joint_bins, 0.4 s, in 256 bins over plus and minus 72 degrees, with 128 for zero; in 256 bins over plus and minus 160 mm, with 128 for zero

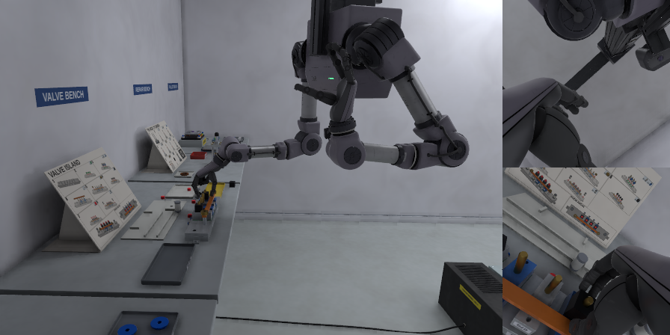R joints -10 4 100 -9 -54 23, 427 -323 86, 1 1 -100, 95 -30 1, 37, tips 15 21 124, 23 74 126, 5 72 126, -11 41 61, -27 38 56. L joints -40 11 137 7 69 5, 244 277 573, 76 -17 62, 61 -13 -78, 96, tips 15 12 123, 26 -105 124, 5 -106 125, -16 -106 122, -40 -102 103. Torso joints 668. Base. Camera 627 1081 545, -26 -93 -24, -96 27 1

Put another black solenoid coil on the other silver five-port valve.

127 131 140 128 116 132 98 128 128 128 128 128 128 128 128 128 128 127 131 128 127 129 128 128 128 128 128 128 255 128 128 128 128 128 128 128 128 128 128 128 128 128 128 128 128 128 128 128
